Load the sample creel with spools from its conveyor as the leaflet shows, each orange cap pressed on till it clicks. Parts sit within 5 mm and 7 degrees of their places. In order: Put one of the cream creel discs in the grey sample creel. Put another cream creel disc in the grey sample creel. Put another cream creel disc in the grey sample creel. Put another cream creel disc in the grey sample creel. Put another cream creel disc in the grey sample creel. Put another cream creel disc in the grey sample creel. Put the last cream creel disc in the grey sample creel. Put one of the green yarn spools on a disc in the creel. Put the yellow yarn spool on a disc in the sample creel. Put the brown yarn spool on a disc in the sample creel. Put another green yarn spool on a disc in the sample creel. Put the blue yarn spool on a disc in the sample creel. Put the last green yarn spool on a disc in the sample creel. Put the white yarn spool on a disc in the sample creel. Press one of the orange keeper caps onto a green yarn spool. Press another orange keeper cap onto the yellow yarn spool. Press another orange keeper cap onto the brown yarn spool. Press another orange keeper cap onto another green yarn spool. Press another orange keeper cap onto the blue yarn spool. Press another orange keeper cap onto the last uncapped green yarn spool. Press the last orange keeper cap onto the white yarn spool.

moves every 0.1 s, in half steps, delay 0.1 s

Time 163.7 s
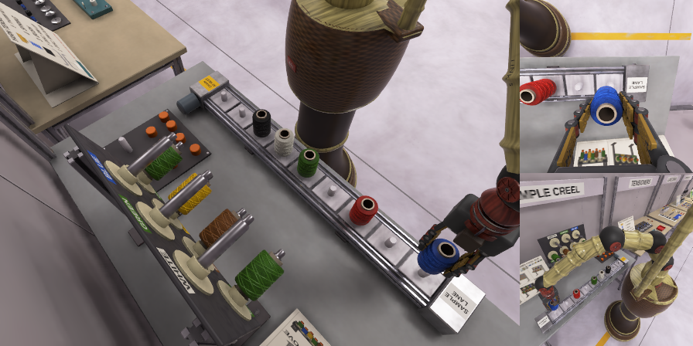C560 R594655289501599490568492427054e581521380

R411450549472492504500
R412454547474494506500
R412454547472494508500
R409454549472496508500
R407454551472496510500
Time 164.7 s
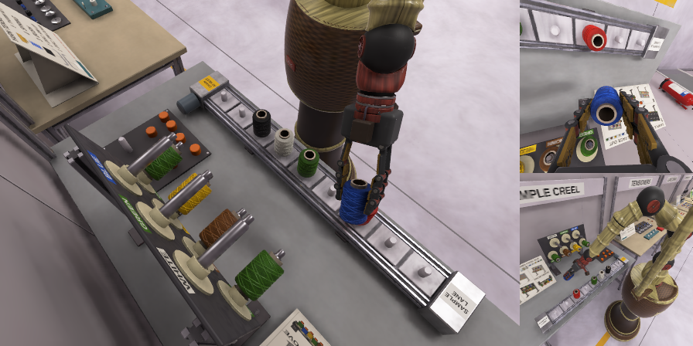C560 R548632313493581442577467445054e560491416

R399458551476508526500
R401456551478512530500
R403458551478514532500
R405458551480516532500
R405460551482518532500
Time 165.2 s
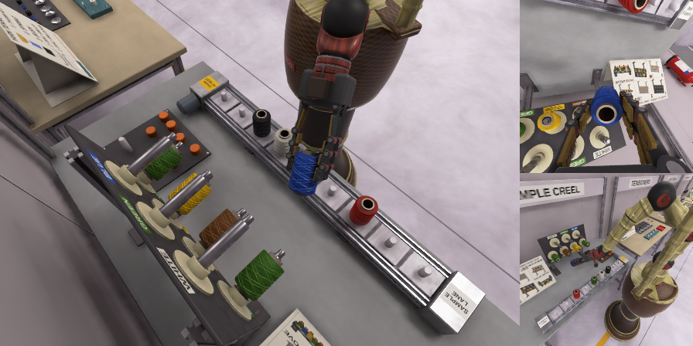C560 R523622326474564427581473447054e555488428

R405458549484520534500
R407460551486522534500
R409460549488522534500
R411460549488522532500
R411460549490524532500
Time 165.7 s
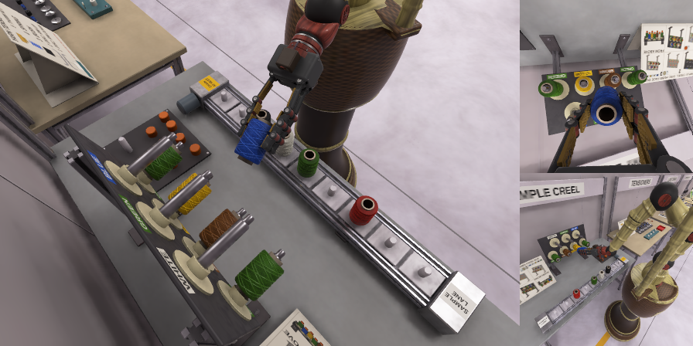C560 R499613338448542426577487438054e551489432

R414460547492524532500
R428466541494522526500
R446474531494516520500
R472484520496510512500
R490492508
